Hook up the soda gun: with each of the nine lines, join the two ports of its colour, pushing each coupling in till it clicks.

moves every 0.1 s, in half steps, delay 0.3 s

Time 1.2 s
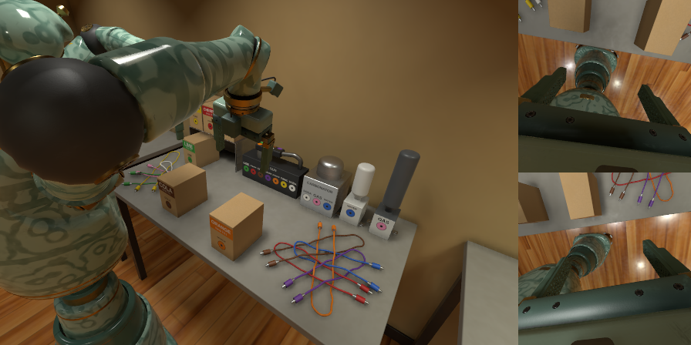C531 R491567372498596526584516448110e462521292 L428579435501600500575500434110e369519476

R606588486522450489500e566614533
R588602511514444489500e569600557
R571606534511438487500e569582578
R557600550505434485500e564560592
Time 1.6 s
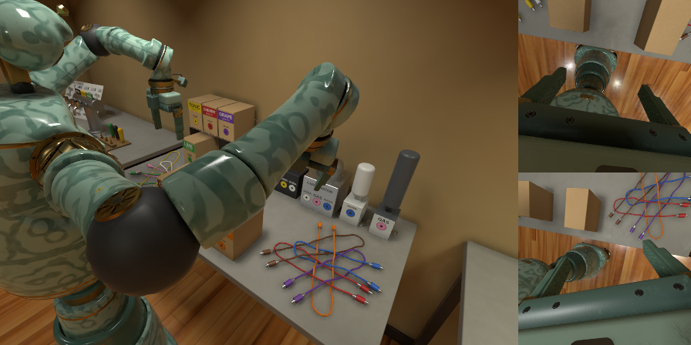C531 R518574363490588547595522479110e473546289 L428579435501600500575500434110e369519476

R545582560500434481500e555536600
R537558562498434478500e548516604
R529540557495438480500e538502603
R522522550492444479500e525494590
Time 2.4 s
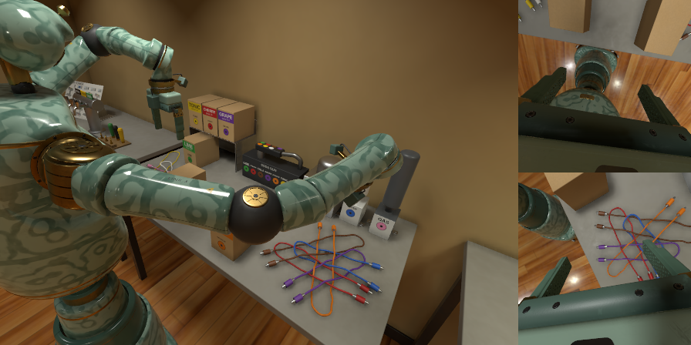C531 R541607382469590532575503566110e496566327 L428579435500600501575500434110e369519476

R503494505497492495500
hold
hold
hold
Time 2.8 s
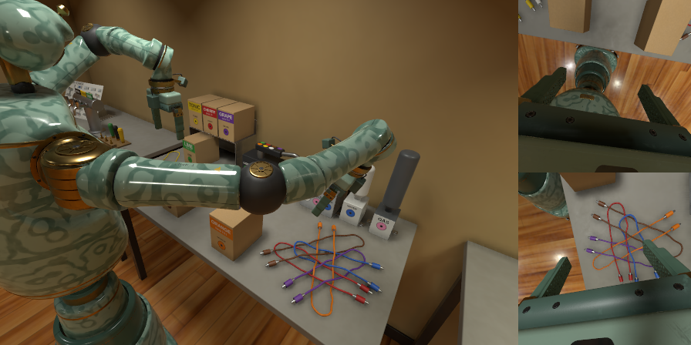C531 R544606387471594520557500582110e498562338 L428579435500600500575500434110e369519476

hold
hold
R499498498
hold
R497498499
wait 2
B501500500
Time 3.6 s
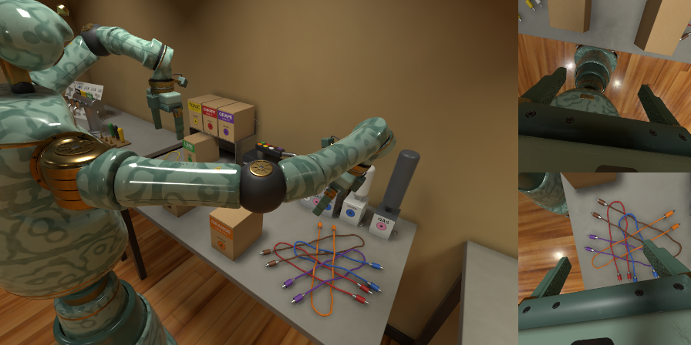C531 R544605387472594519557500583110e498562338 L428579435500600500575500434110e369519476

B505499502
B510498504
B514497505
B518497506
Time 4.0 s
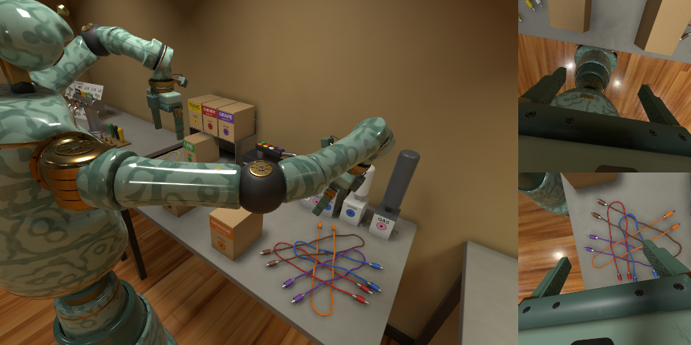C531 R544605387472594519557500582110e498562338 L428579435500600500575500434110e369519476

B521496507
B523496508
B524496509
B524496509
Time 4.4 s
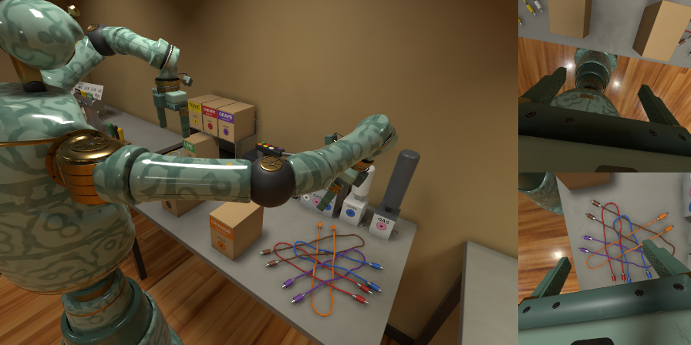C531 R549605393472594519555500583110e503562344 L432579440500600501576500435110e373519480

B522496508
B519496507
B516497505
B511498504
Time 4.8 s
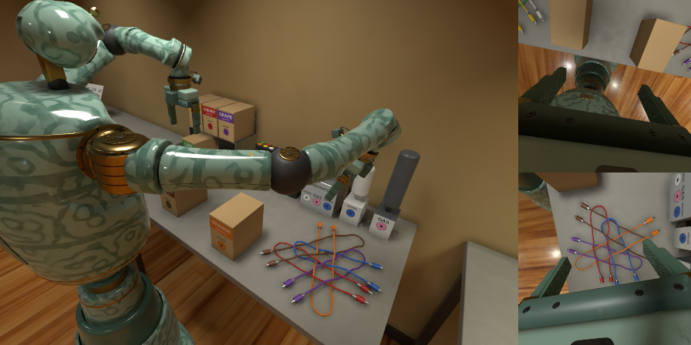C531 R556605404471594518553500585110e512562354 L439579448500600500578500437110e378519487

B506499502
hold
hold
hold
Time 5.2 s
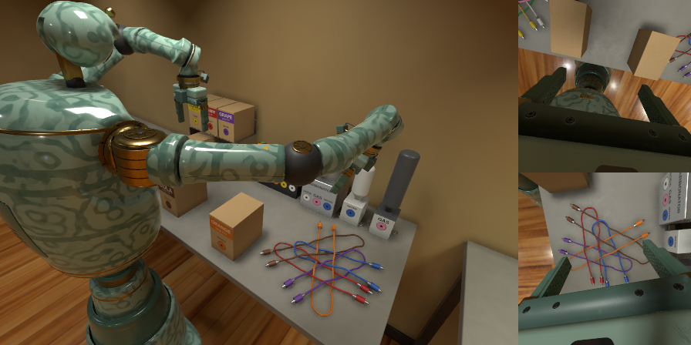C531 R562605412471594518552500586110e518562361 L443579454500600500579500438110e382519491

hold
hold
R500502500 L500502500
R499510498e501516502 L499510498e499504498
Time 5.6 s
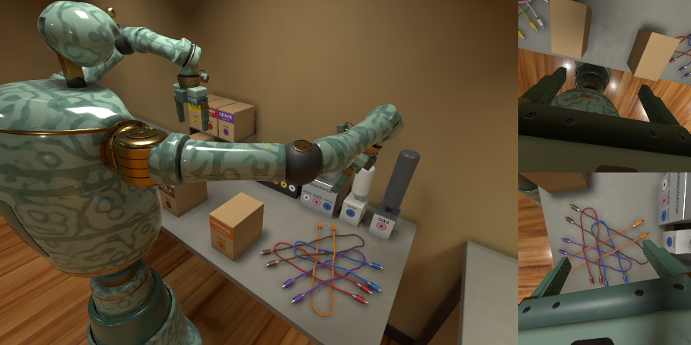C531 R562605412471594518552500586110e518562361 L443579454500600501579500438110e382519492

R498522501e503534501 L500522500e498510497
R500536500e504548500 L501534502e499522498
R500546500e505552497 L501544502e504530502
R500544500e505548497 L498544501e504530502
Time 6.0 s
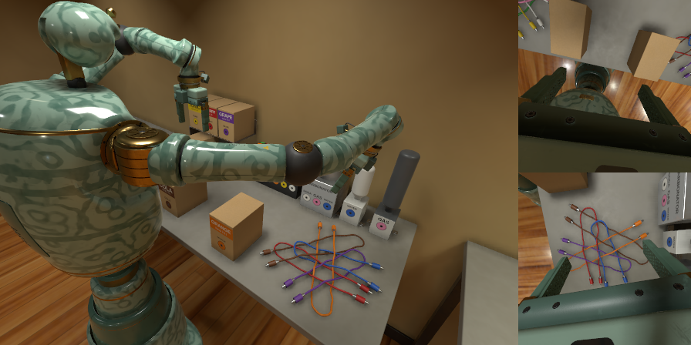C531 R562606412471594518552500586110e519564361 L443580454500600500579500438110e382520491

R500542500e506544499 L497542499e505532504
R498538501500500500500e506542499 L499538498498500501500e505532504
R498534501e505540497 L500532500e504530502
R499532498e507540496 L500532500e502530503
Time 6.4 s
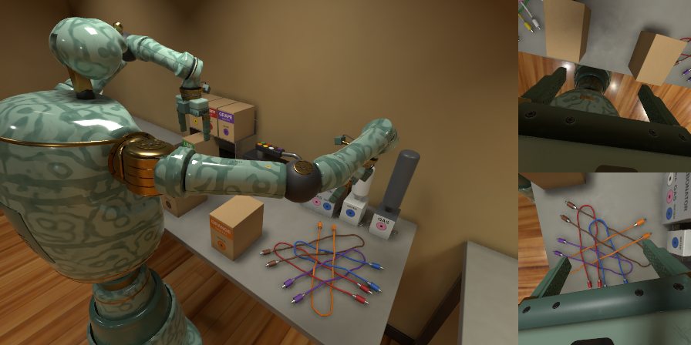C531 R562616413471594518552500586110e520574361 L444589455500600500579500438110e383525492

R499536498e507542496 L500536500e503532505
R498540501e507542496 L500538500e504534507
R500538500e507542496 L498538501e504534507
R499536498e507542496 L497536499e503532505
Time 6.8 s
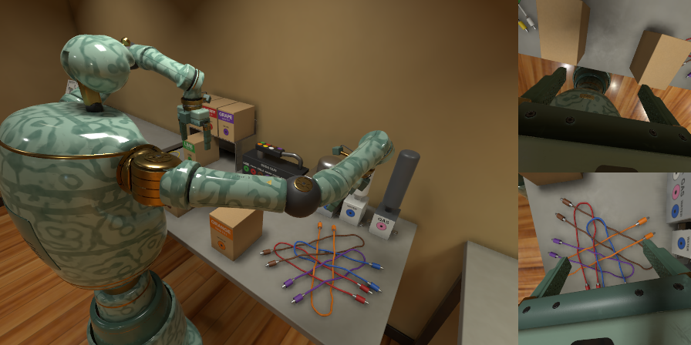C531 R562624413471594517552500586110e521584360 L444598455500600500579500438110e384532493

R497538499e507542496 L499538498e506532506
R497534499e505538497 L499534498e506530506
R500528500e505532497 L500528500e503526505
R499530498e507536496 L497532499e503528505
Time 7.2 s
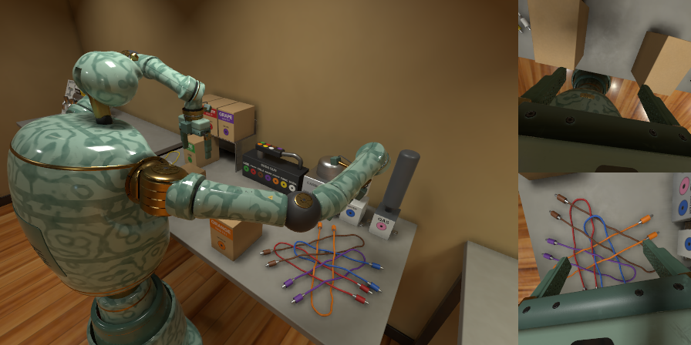C531 R562633413471594517552500586110e522593358 L444606455500600500579500438110e385540494

R497534499e506540494 L497534499e503530505
R499534498e506540494 L499534498e505530504
R499526498e507536496 L499528498502500499500e504526502
R497516499e507530496 L498518497e500520500
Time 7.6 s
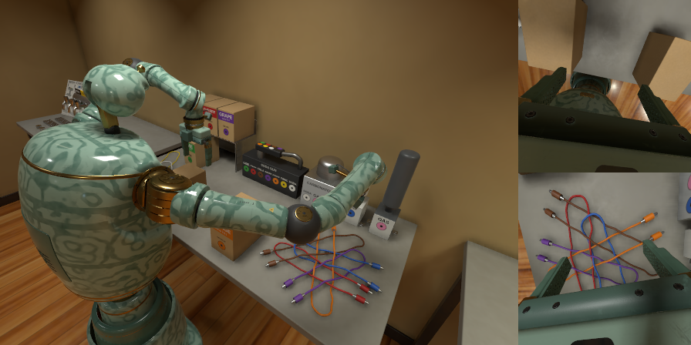C531 R562640413471594518552500586110e523601357 L444614455500600500579500438110e386546495

R497504499 L498506497e498506497
hold
hold
L497502499
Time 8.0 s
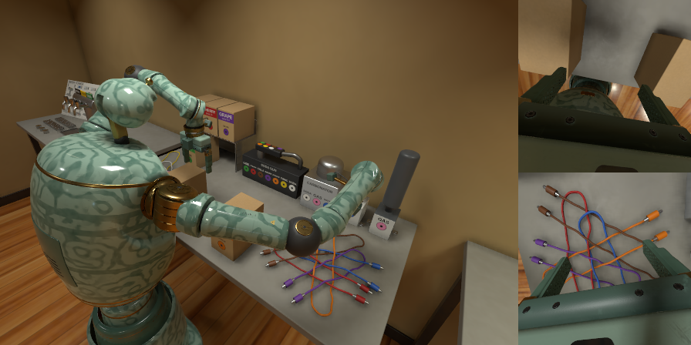C531 R562646413471594518552500586110e524609356 L444620454500600501579500438110e386552496

hold
R500502500500500500486 L498500501
R497508499 L493500509
R498516501500500500460 L486504520502502499492
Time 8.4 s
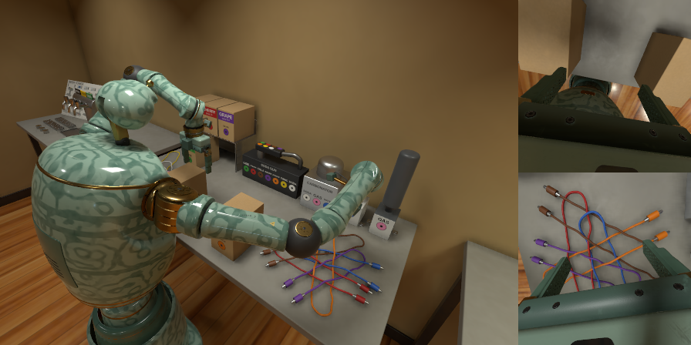C531 R562646412471594518552500586110e524609356 L443620454500600501579500438110e386551495

R499526503 L474508539502504496500
R500534504500498500467 L463510555502506496492
R499538503 L451512571503508498500
R499538503500500500485 L446514581505508497492
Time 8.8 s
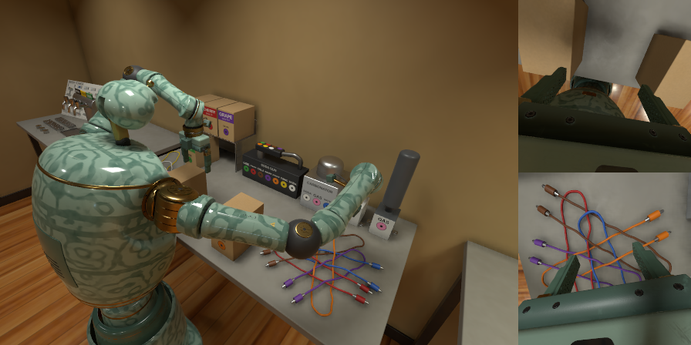C531 R562648412471594518552500586066e524610355 L442620456500600501578500438102e384552497

R499530503 L444514582507508496500
R498520501 L442514586507510496492
R498510501 L442514586505510497500
L442514586505508497491
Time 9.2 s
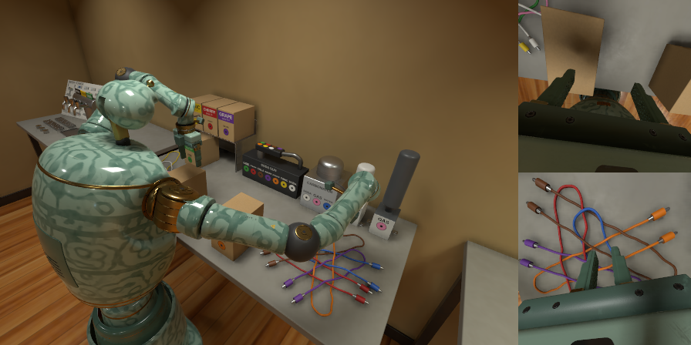C531 R562656413470594517551500586020e524613356 L433623471504600503575499434086e371556507

L443514585507508496500
L444516586507510496492
L443516587505510497500
L443514585504508495492
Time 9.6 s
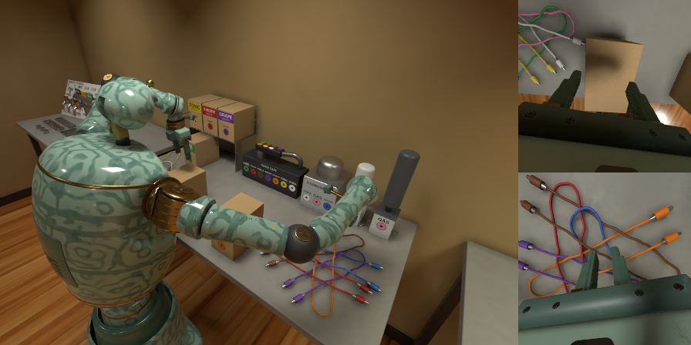C531 R562659414470594517551500586020e524614356 L420626490508599507570499429069e351564515

L443514585506508494500
L444514586507508496492
L443514587505508497500
L443514585505510497492
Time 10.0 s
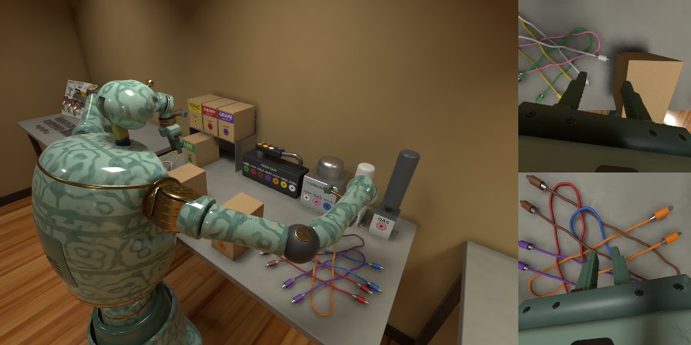C531 R562659414470594517551500586020e524614356 L408630509512599509565499424053e331577518

L443514585506510494500
L445512584506508494494
L452512575505506497500
L461510563503506498500
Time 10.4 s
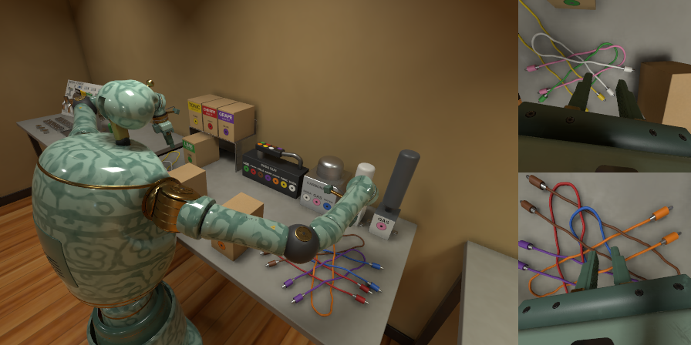C531 R562659414470594517551500586020e524614356 L396633528517598511559499419037e316588515

L473506544503504498500
L481502527503502498500
L491500512
L497500502500500500497
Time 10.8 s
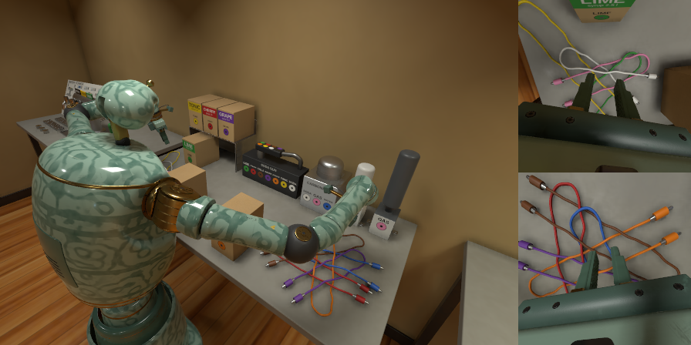C531 R562659414470594517551500586020e524614356 L386636544521597513554499416031e308595511

L500498500500500500497
L500498500
hold
hold
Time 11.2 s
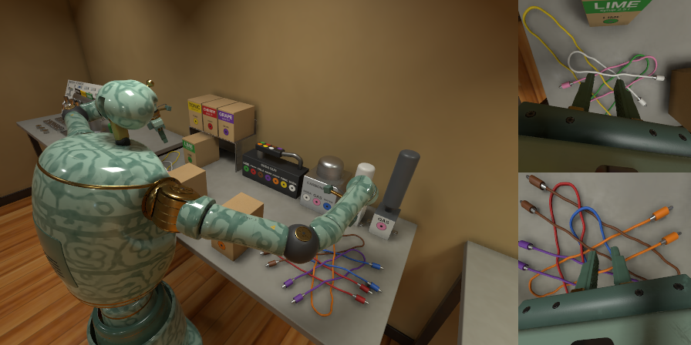C531 R562659414470594517551500586020e524614356 L383636548522597513554500416029e307596511

R497508499502500503500
R494520501505498509500
R487536505508498514500
R481548507510498517500
R479554508509498515500
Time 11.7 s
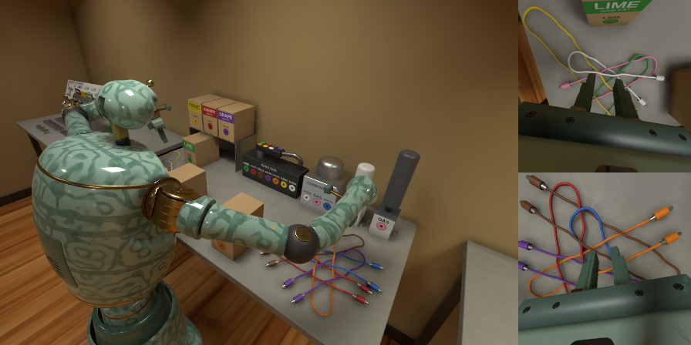C531 R561660414469594518551500586020e524615356 L383636548522597514553500416028e307596511

R477556512506498510500
R475550513505500504500
R478540511
R483532507500500500500
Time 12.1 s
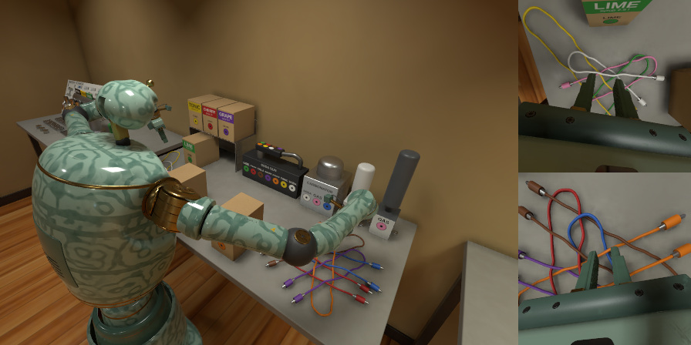C531 R558670415459588523550500587020e523619358 L384636548522597514553500416028e307596511

R487526505
R490516503
R494510501
R497504502
